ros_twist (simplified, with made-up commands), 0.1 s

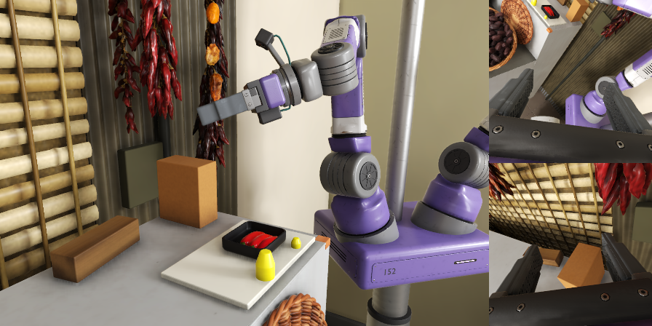R 237 -551 182, -12 -94 -32, -98 17 -12, 80. L 388 40 227, -25 -87 -42, -93 11 34, 94. Camera 871 -633 266, -94 22 -25, 22 97 0

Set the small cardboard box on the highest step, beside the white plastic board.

right_twist: {linear: {x: -0.001, y: -0.042, z: -0.038}, angular: {x: 0.47, y: -0.12, z: -0.52}}
right_gripper: {position: 0.080}
left_twist: {linear: {x: 0.000, y: 0.000, z: 0.000}, angular: {x: 0.00, y: 0.00, z: 0.00}}
left_gripper: {position: 0.094}
